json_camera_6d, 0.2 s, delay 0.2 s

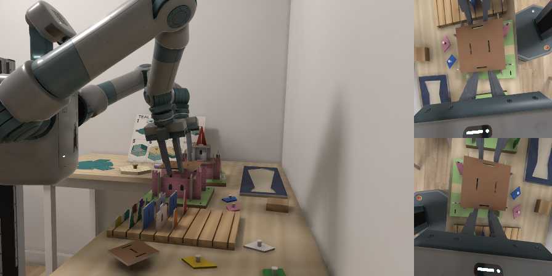R -106 106 1050, 17 93 31, 97 -11 -20, 30. L -83 90 1202, 11 98 -16, -99 13 11, 30. Base. Camera 340, 3 -99 -11
{"right": {"position": [-0.106, 0.106, 1.050], "rotation": [0.152, -0.340, 0.928, 0.973, -0.113, -0.200], "gripper": 0.030}, "left": {"position": [-0.083, 0.090, 1.202], "rotation": [-0.133, -0.150, -0.980, -0.985, 0.127, 0.114], "gripper": 0.030}, "base": [0.000, 0.000, 0.000]}

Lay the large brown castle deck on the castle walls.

{"right": {"position": [-0.108, 0.110, 1.055], "rotation": [0.150, -0.354, 0.923, 0.973, -0.113, -0.202], "gripper": 0.030}, "left": {"position": [-0.086, 0.096, 1.197], "rotation": [-0.132, -0.164, -0.978, -0.986, 0.126, 0.112], "gripper": 0.030}, "base": [0.000, 0.000, 0.000]}
